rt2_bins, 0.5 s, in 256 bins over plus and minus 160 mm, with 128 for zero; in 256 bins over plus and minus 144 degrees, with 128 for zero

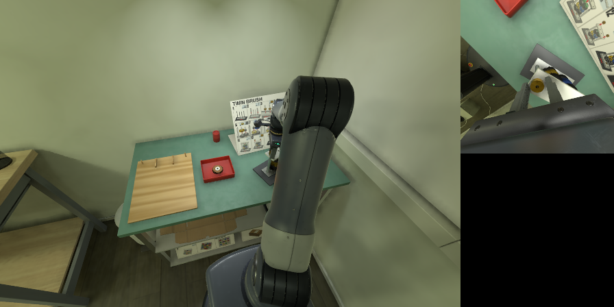R 492 -202 982, 0 0 -100, 93 -38 0, 35. Base. Head -16 46. Camera 18 131 1543, 67 -19 -72, -28 -96 0

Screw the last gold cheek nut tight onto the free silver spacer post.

0 128 128 128 128 128 162 218 128 128 128 128 128
